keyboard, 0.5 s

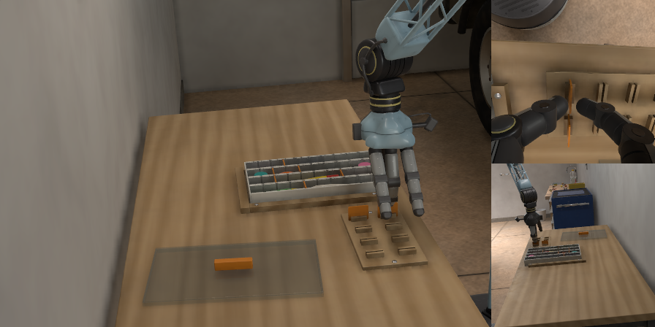R 238 663 1385, 1 100 -9, 6 -9 -99, 9, tips 0 -18 175, 30 120 161, 0 14 177, -30 120 161. Camera 723, -3 38 92, 100 7 0

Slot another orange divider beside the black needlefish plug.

> f11 z3 index 0 1 -1 ring 0 1 -1
